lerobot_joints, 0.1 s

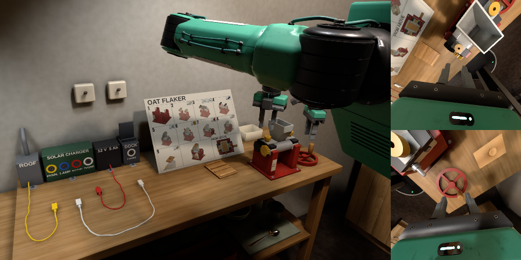R joints 79 43 -104 95 -100 70 -17, 588 -236 969, 0 0 -100, 95 -30 0, 46. L joints 93 22 -108 105 87 -72 -146, 522 36 1063, 1 -1 -100, -75 -66 0, 29. Torso joints 811. Base. Camera -281 598 1447, 86 -31 -40, -32 -95 3
{"right_j1.pos": 79.2, "right_j2.pos": 43.0, "right_j3.pos": -103.7, "right_j4.pos": 95.4, "right_j5.pos": -100.5, "right_j6.pos": 69.9, "right_j7.pos": -17.2, "right_grip.pos": 42, "left_j1.pos": 92.8, "left_j2.pos": 22.5, "left_j3.pos": -108.2, "left_j4.pos": 104.7, "left_j5.pos": 87.5, "left_j6.pos": -72.2, "left_j7.pos": -146.5, "left_grip.pos": 26, "t1.pos": 811.3, "forward.pos": 0.0, "left.pos": 0.0, "turn_left.pos": 0.0}

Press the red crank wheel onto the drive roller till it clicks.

{"right_j1.pos": 78.2, "right_j2.pos": 42.1, "right_j3.pos": -103.9, "right_j4.pos": 96.4, "right_j5.pos": -101.5, "right_j6.pos": 69.6, "right_j7.pos": -15.0, "right_grip.pos": 42, "left_j1.pos": 92.8, "left_j2.pos": 23.0, "left_j3.pos": -108.4, "left_j4.pos": 105.5, "left_j5.pos": 87.1, "left_j6.pos": -72.2, "left_j7.pos": -146.9, "left_grip.pos": 26, "t1.pos": 811.3, "forward.pos": 0.0, "left.pos": 0.0, "turn_left.pos": 0.0}
